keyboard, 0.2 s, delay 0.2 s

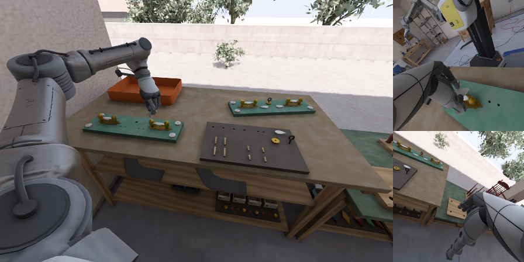R 613 227 82, 0 100 0, 49 0 87, 104, tips 9 -10 133, 25 112 135, 7 113 135, -11 113 131. L -202 374 601, 1 100 -5, -60 4 80, 8, tips 17 -34 122, 18 -67 124, 7 -49 68, -11 -47 60. Base. Head 29 39. Camera 482, 0 63 78, 100 0 0

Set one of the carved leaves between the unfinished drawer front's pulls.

L> a39 f3 w2 e10 x8
